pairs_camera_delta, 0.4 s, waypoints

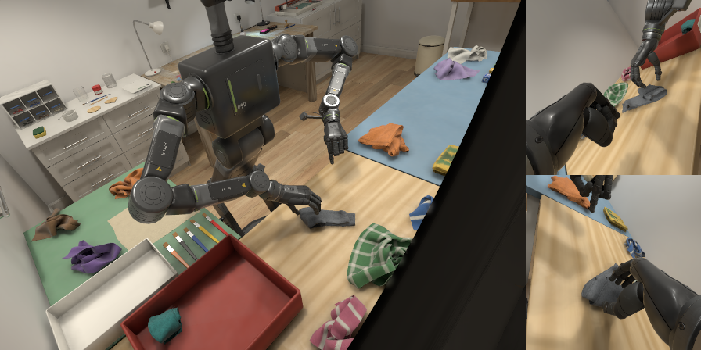R 144 114 1022, 38 69 62, 92 -36 -16, 43, tips 15 18 125, 21 76 126, 4 77 126, -13 77 122, -28 79 109. L 251 -52 1089, 13 98 17, 11 -19 98, 0, tips 21 -44 80, 18 -48 125, 6 -44 74, -10 -40 66, -22 -38 60. Base. Camera 1619, -17 -75 -64

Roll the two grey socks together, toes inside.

R: position x=+1 y=+23 z=+20 rotation rx=-0.7 ry=-2.7 rz=-3.5 grip=+1 thumb thumb_x=+0 thumb_y=+0 thumb_z=+0 index index_x=+0 index_y=+0 index_z=+0 middle middle_x=+0 middle_y=+0 middle_z=+0 ring ring_x=+0 ring_y=+0 ring_z=+0 little little_x=+0 little_y=+0 little_z=+0 | L: position x=+0 y=+0 z=+0 rotation rx=-0.1 ry=-0.7 rz=-0.6 thumb thumb_x=+0 thumb_y=+0 thumb_z=+0 index index_x=+0 index_y=+0 index_z=+0 middle middle_x=+0 middle_y=+0 middle_z=+0 ring ring_x=+0 ring_y=+0 ring_z=+0 little little_x=+0 little_y=+0 little_z=+1 | base forward=+0 left=+0 turn_left=+0.0
